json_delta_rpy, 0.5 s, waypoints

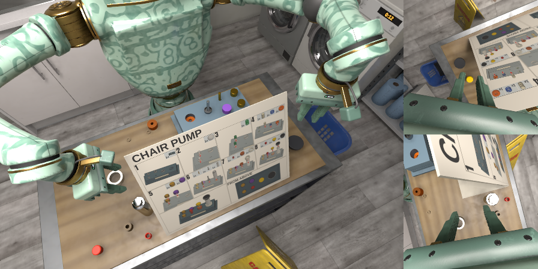R 499 -263 188, -1 34 -94, 100 -3 -2, 51. L 571 232 256, 0 -1 -100, -55 -83 0, 24. Base. Camera 754 -124 729, -45 17 -87, 40 91 -3

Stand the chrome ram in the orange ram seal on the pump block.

{"right": {"position": {"x": 58.9, "y": 15.6, "z": -23.9}, "rotation": {"roll": 1.5, "pitch": -1.4, "yaw": 2.1}}, "left": {"position": {"x": 0.1, "y": 1.1, "z": -0.4}, "rotation": {"roll": 0.1, "pitch": -0.4, "yaw": 0.0}}, "base": {"forward": 0.1, "left": -0.1, "turn_left": 0.0}}
